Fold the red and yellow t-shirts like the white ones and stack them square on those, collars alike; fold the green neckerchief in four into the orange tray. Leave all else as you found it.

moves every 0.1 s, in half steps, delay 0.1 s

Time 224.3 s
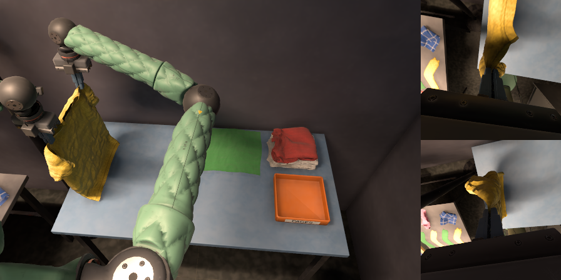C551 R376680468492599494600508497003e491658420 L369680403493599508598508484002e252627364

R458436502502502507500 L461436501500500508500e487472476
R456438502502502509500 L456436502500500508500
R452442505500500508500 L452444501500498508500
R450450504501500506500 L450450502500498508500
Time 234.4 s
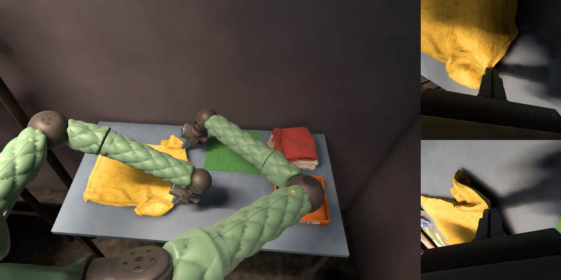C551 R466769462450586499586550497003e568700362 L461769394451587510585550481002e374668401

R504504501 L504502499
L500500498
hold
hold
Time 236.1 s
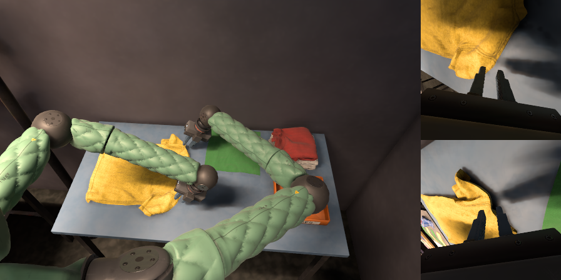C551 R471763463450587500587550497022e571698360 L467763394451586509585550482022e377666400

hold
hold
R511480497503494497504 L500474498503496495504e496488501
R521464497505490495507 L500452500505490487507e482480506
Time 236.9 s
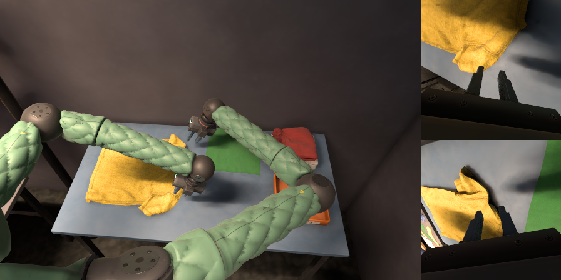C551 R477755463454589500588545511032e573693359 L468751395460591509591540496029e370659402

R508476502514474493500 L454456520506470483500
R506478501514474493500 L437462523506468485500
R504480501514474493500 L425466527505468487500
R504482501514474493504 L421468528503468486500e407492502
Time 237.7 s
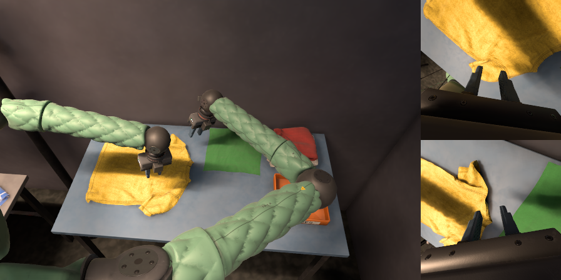C551 R480747464465594502580529553036e573689360 L441736407479598503589517543035e329652404

R501492502510472492500 L419486538504466491500
R502494500510470492500 L418490540504466491500
R500496502510472492500 L417496543504466493500
R496496501508472492500 L421500546502466492500e427512478
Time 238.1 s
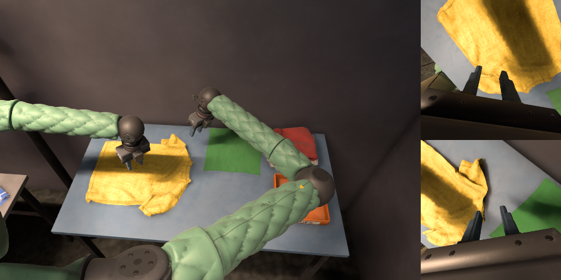C551 R480746465469595503568520570036e572689361 L423733415487599502577509564036e307653400

R496496501508472492500 L424502551502466492500e435512478
R495496503508472494500 L422504557504466493500e438514476
R493496502506472493500 L426506558503468495500
R491498502506472493500e480506524 L425508562501468494500
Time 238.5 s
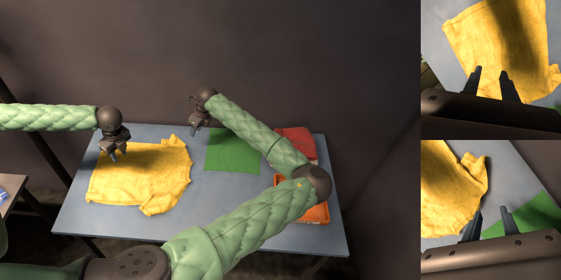C551 R480746466473596503555513583036e571689363 L408734425491600500561505579036e291655394

R491498502508472494500e483500520 L427510562501468494500
R491498502508472494500 L428514565501468494500
R491500502506474493500 L428518565501470494500
R491498502506474493500 L430516567501470496500
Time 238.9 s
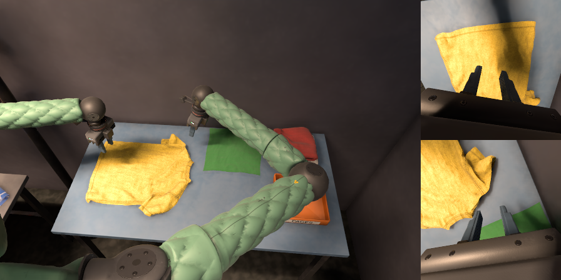C551 R478746467478597502534505594036e569689366 L391737441496600500537501593036e279658389

R489498501503474495500 L432518566501470496500
R489500501503476495500 L438518561501472496500e489522493
R492500500503482497500 L451514548500480498500e500516500
R494498499503488497500 L467508533502486499500e505510503
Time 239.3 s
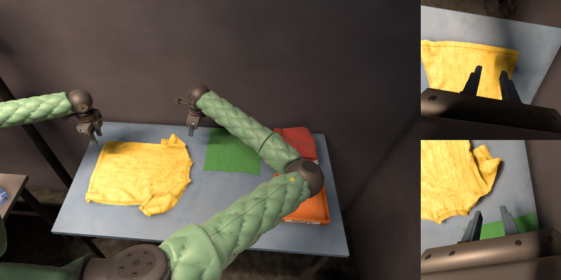C551 R476747468482598501515501599036e567689369 L376742455500600499516501599036e273662385

Re489508512 L485504513e510512502
L493496502e513512507
hold
L499500496500500500500
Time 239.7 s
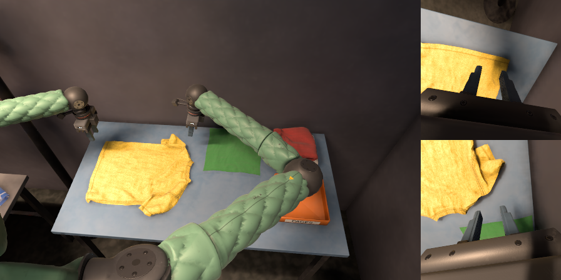C551 R476747468483599502510500600036e566689369 L372743460500600500510500600036e272662385

L499498498
hold
hold
L499496498
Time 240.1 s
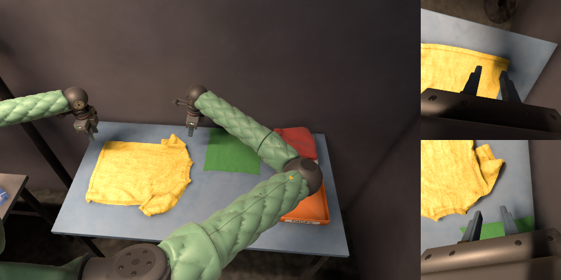C551 R476747468483599501510500600036e566689369 L372744460500600500510500600036e272663385

hold
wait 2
R483498504500494498500 L502504507
R463502509501490494497 L507514514
R447506514502488492500 L509524521
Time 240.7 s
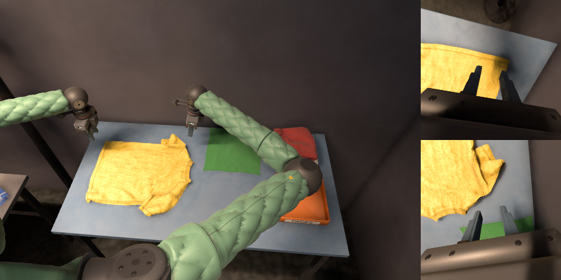C551 R475747468483599501508500600036e565689370 L372744461500600500510500600036e273663385

R438510518502484490497 L510530525
R434512517500482490500 L512530526
R434516517500482490500 L512532526
R439522514502482490500 L511536521
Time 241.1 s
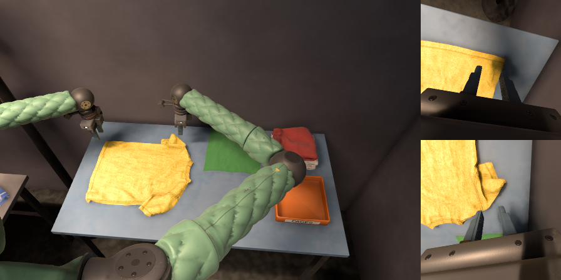C551 R464750472489599501499499600030e555692380 L374750466500600500510500600036e278667388

R439530512502482490500 L512542519e543530519
R446538509500484490500 L508542516
R453546507500486492500 L507542512
R468556504501490494500e452524527 L504546507
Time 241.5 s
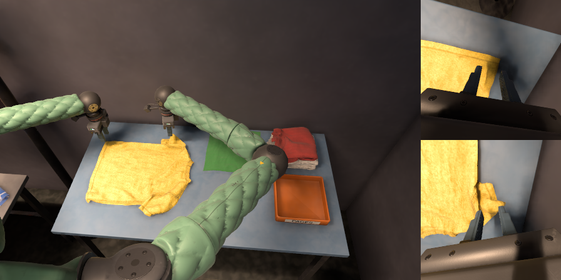C551 R451756475496600500485499599030e544696389 L377758471500600500510500600036e284672391

R481556502501494496500 L501546504
R492546500 L502538500
R497532497 L500526498
R499516498 L499512498
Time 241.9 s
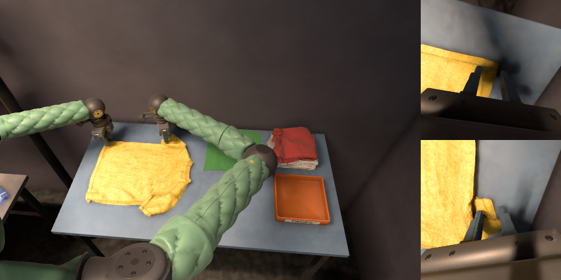C551 R445770477500600500479500598030e538700392 L378770473500600500510500600036e287678391

R499508498 L499508498
R499506498 L499506498
R499506498 L499506498
hold
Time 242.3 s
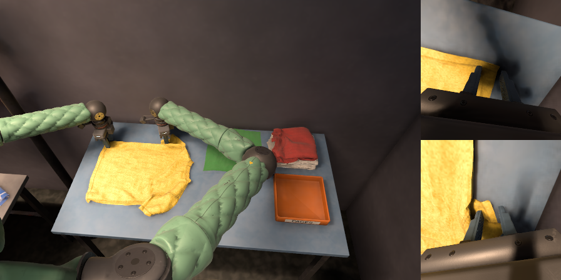C551 R445773477500600500479500598030e538702391 L378773473500600500510500600036e288680391

hold
R498504500500498500495 L499504496500500500494
R498504500500498500491 L498504493500500500488
R498504500 L498504491
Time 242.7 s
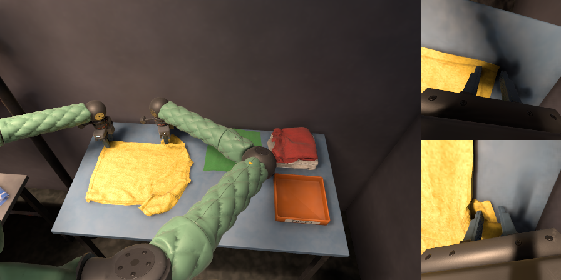C551 R445773477500600500478500598031e537702392 L378773473500600500510500600036e288680391

R498504500502500500492 L498504493500500500490
L498504493500500500490
R500504502500500500493 L498504493502500500496
L498504491
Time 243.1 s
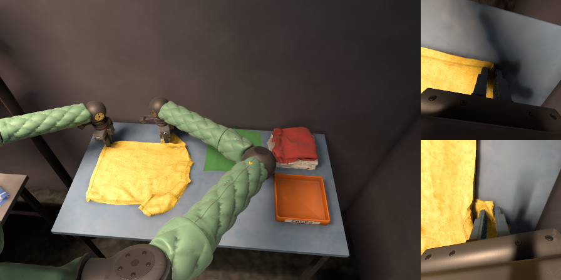C551 R445773477500600500478500598017e537702392 L378773472500600499510501600014e288680391

R498504500502500500495 L498504491500500500495
R498504500502500500495 L498504491500500500495
L498504491
R498504500 Le511504505
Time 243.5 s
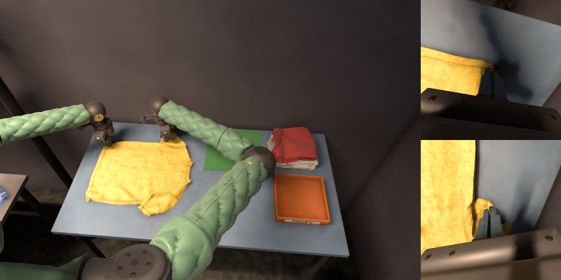C551 R445773478500600500478500598003e537702392 L378773471500600500510500600003e287680391

hold
hold
hold
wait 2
R498500501506498499500 L497504495500500498500
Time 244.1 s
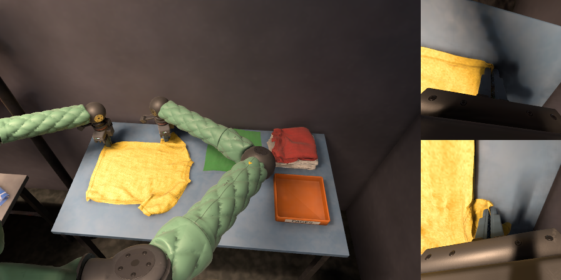C551 R445773478500600500478500598003e537702392 L378773471500600500510500600003e287679391

R495496505513496499500 L497502495502500499500
R492490506517492498500 L497500495504500501500
R492484508519490497500 L497498495504500501500
R491480510521490497500 L497496495504500499500
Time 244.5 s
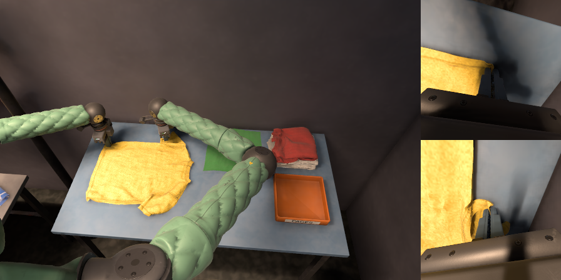C551 R444772479501600507475493597003e538702391 L378773470500600502510498600003e286679390

R491480510521490497500 L499494498506500499500
R491480510521490497500 L499492498506500499500
R491480512520488495500 L497490497506500499500
R489480512520488495500e489494510 L497490495506500499500
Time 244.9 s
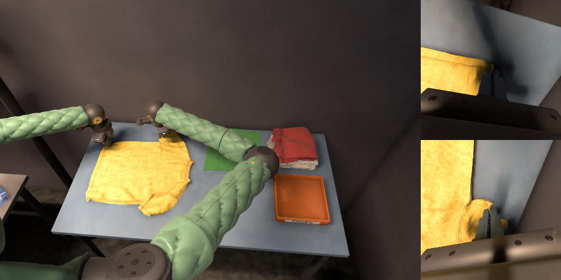C551 R443769482502597523467479592003e540701390 L378772470500600506510494599003e284678390

R487482511520490495500 L497490495506500499500
R489486510516492496500 L499492496504500499500
R492490506509494496500 L499494498502500499500
R497494503504496499500
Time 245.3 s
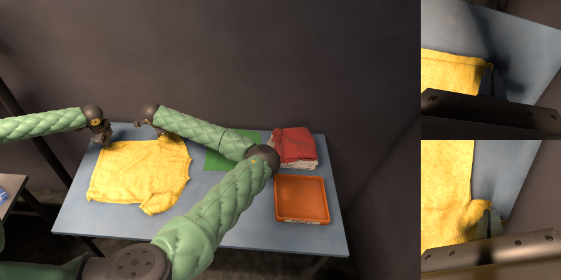C551 R440766485504594535459469586003e540699391 L378771470501600510509490599003e282677389

R498496500 L499496498
hold
hold
hold
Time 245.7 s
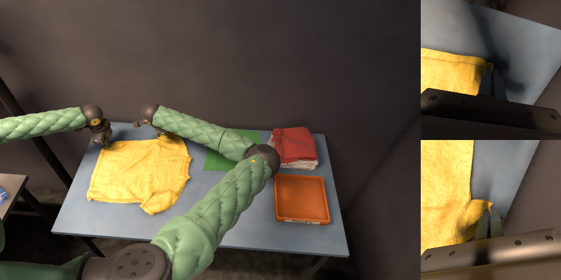C551 R440765485503593537458468585003e540699391 L378770470501599510509490599003e282677389

hold
R499498498 L499498498
R497498495
L499498496
R499496498
hold
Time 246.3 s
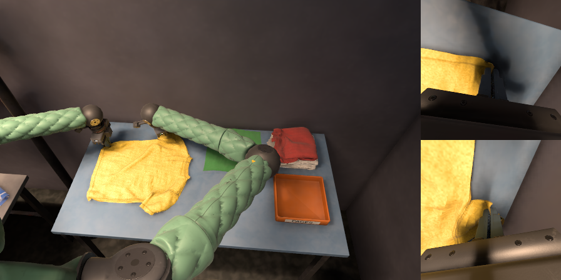C551 R440766485503593537458468585003e540699391 L378770470501600510509490599003e282677389

hold
R498488485504506501500 L498492493504500499500
R497478472506512501500 L497488487509498498500
R496472464508514502500 L498484485513498499500
R497470460507516504500 L498482483513498499500
